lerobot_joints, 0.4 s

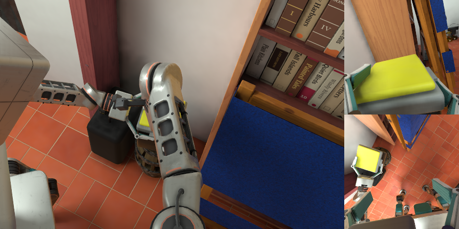R joints 118 -2 -94 82 -119 105 -128, 560 89 769, 0 0 -100, 0 -100 0, 144. L joints 23 19 -12 62 -42 42 6, 649 281 449, 87 -48 -13, -49 -76 -43, 144. Torso joints 124. Camera 379 -377 1832, 20 42 -88, 96 -28 8
{"right_j1.pos": 117.7, "right_j2.pos": -2.5, "right_j3.pos": -93.8, "right_j4.pos": 82.1, "right_j5.pos": -119.2, "right_j6.pos": 104.5, "right_j7.pos": -128.4, "right_grip.pos": 100, "left_j1.pos": 22.7, "left_j2.pos": 19.0, "left_j3.pos": -11.7, "left_j4.pos": 61.8, "left_j5.pos": -41.7, "left_j6.pos": 42.0, "left_j7.pos": 6.0, "left_grip.pos": 100, "t1.pos": 124.5}

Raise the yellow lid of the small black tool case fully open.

{"right_j1.pos": 118.6, "right_j2.pos": -2.6, "right_j3.pos": -93.6, "right_j4.pos": 82.0, "right_j5.pos": -119.2, "right_j6.pos": 105.0, "right_j7.pos": -128.6, "right_grip.pos": 100, "left_j1.pos": 23.3, "left_j2.pos": 20.1, "left_j3.pos": -14.7, "left_j4.pos": 61.2, "left_j5.pos": -40.4, "left_j6.pos": 41.3, "left_j7.pos": 14.3, "left_grip.pos": 100, "t1.pos": 121.9}
